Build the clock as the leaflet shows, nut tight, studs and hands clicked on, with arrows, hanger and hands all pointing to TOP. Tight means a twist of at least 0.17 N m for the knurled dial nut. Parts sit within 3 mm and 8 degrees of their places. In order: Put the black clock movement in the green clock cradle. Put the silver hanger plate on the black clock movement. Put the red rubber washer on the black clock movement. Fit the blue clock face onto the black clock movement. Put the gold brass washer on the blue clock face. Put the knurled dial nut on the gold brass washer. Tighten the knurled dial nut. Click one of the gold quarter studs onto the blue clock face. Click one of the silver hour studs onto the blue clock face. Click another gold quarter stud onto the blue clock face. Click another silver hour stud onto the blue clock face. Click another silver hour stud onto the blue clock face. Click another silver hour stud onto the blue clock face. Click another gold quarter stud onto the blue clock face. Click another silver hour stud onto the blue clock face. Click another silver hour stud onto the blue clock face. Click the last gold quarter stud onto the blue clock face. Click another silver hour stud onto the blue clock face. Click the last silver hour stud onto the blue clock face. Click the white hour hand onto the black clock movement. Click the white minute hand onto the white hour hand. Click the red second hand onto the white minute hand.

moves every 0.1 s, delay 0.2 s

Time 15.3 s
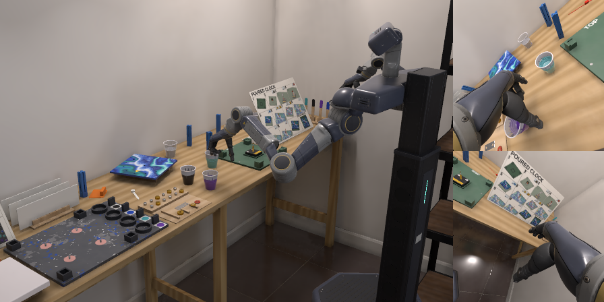C521 R650669851500600500431500572096t515488623i521606624m504606625r487607622l472604602e735656845 L495707764500600500580499440070t515510624i516396624m505453589r489458586l479457595e553689688

Lm500500495r500500498l500499497
Lr500499496l500499496
Lt500498501i500504501
L496501491t500486502i500514502
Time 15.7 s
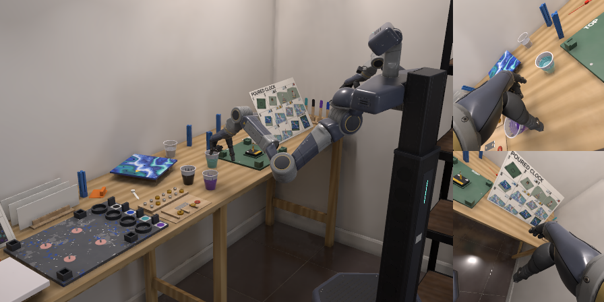C521 R650669851500600500431500572096t515488623i521606624m504606625r487607622l472604602e735656845 L495707764500600500580499440072t515512623i515394624m506457576r490460570l479462563e553689688

L488503479t500484500i500516498r500500499
L480505464501499500500t500487498i500513494
L472507451t500492493i500512485e510500481
L468508445t501490486i501511485e508496481
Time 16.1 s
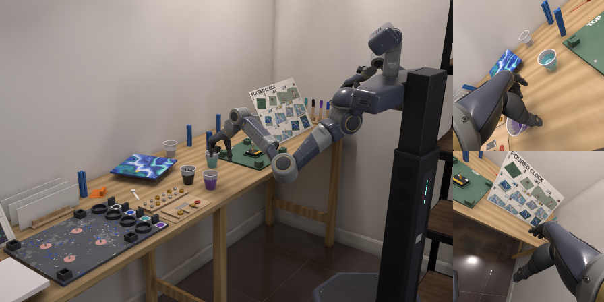C521 R650669851500600500431500572096t515488623i521606624m504606625r487607622l472604602e735656845 L492707760500600500580499440053t515500625i515408625m506457574r490459567l478461559e554689686

L467508443t501490485i501510490e506495485
L467508443500499501500t501488489i501509496e503494489
L467508443t501490495i501504499e500491491
L468508443t500497499i500503500e495487495
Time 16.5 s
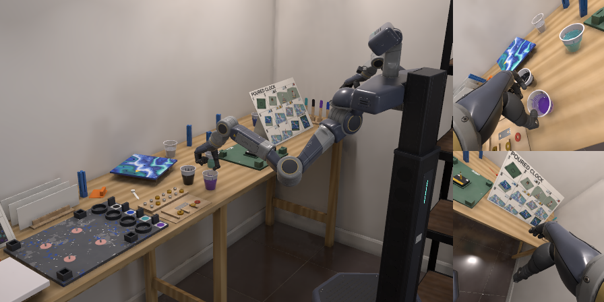C521 R650669851500600500431500572096t515488623i521606624m504606625r487607622l472604602e735656845 L479711737501600500581500441032t516487611i516424608m506457574r490460566l478461559e558688679

L468508443t500497499i500501500e491484499
L470509449499499501500e488483503
L475512456t500502500e487484506
L484515471t500498500i501505499m500500499r500500499l501500499
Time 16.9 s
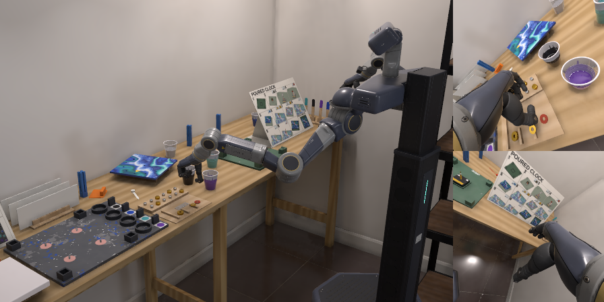C521 R650669851500600500431500572096t515488623i521606624m504606625r487607622l472604602e735656845 L464715711500600501581500442021t516479607i517429608m506457574r490460566l478461559e556683676

L494519487t500500501i500501500m501500500r499500500l501500500
L499515497t500496499i500503499m500500499r500500499
L501506499t500499500i499498501m500500501r500500501l500500501
hold
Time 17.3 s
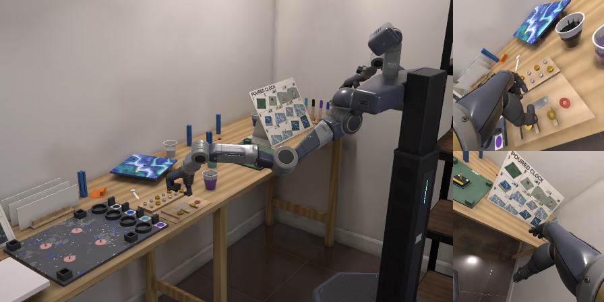C521 R649669851500600500431500572096t515488623i521606624m504606625r487607622l472604602e735656845 L456722698500600500582500442018t516477607i517432607m506457574r490460566l479461559e552678679

hold
Li500499500
Lr500500499
hold
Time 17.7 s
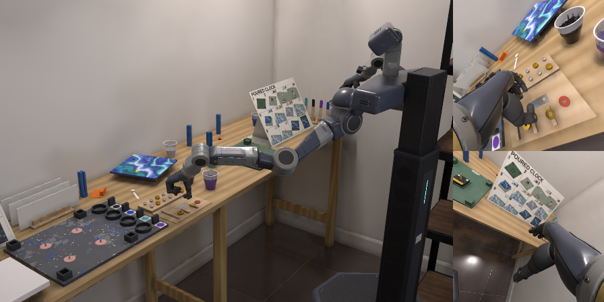C521 R649669851500600500431500572096t515488623i521606624m504606625r487607622l472604602e735656845 L456724698500600500582500442018t516476606i517429608m506457575r490460566l479461560e552679679

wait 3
L503507501
L504515501500501500500
L504518500
L504518501501501500500
L503515500
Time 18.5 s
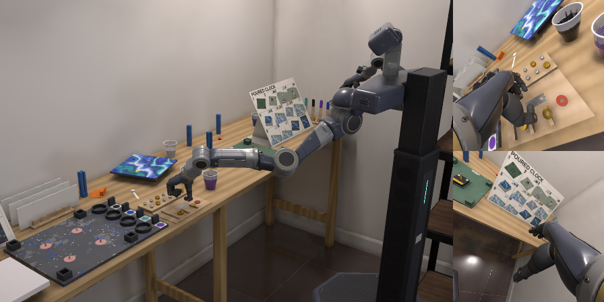C521 R650669851500600500431500572096t515488623i521606624m504606625r487607622l472604602e735656845 L456728698500600500581500442018t516476606i517429608m506457575r490460566l479461560e553681680

L502510500
L501504500
hold
hold
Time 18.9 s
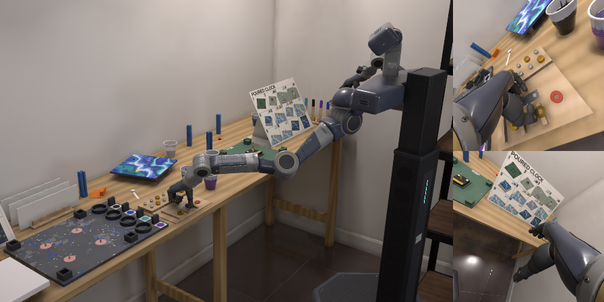C521 R649669851500600500431500572096t515488623i521606624m504606625r487607622l472604602e735656845 L457734698500600501581501441018t516476606i517430608m506457575r490460566l479461560e553684681

Lt501495500i500505500
hold
hold
Li501505500
hold
